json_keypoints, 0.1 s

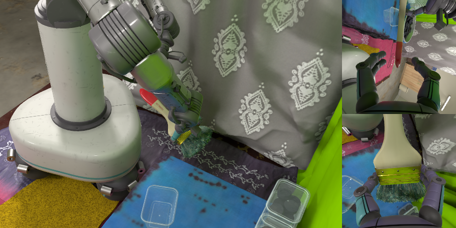R 239 -303 163, 21 45 -87, 82 40 41, 62, tips 0 -37 96, 8 36 97, -8 36 97. L 191 -170 215, -37 -78 -50, -20 -46 87, 41, tips 0 27 96, 8 -26 97, -8 -26 97. Camera 12 -887 780, 23 71 -67, 96 -26 5
{"right": {"points": [214.4, -357.4, 267.1, 206.0, -319.9, 146.3, 272.9, -286.9, 179.6], "thumb": [0.0, -37.1, 96.0], "index": [7.6, 35.8, 97.0], "middle": [-7.6, 35.8, 97.0]}, "left": {"points": [235.7, -76.2, 274.8, 185.3, -184.3, 241.3, 197.7, -156.3, 188.4], "thumb": [0.0, 26.5, 96.5], "index": [7.6, -25.9, 96.9], "middle": [-7.6, -25.9, 96.9]}}

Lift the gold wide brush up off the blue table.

{"right": {"points": [214.4, -356.9, 267.0, 211.8, -316.4, 149.2, 266.9, -289.4, 176.4], "thumb": [0.0, 2.2, 84.9], "index": [7.6, 2.7, 90.1], "middle": [-7.6, 2.7, 90.1]}, "left": {"points": [235.1, -76.2, 275.1, 184.6, -184.0, 241.3, 197.3, -156.2, 188.5]}}
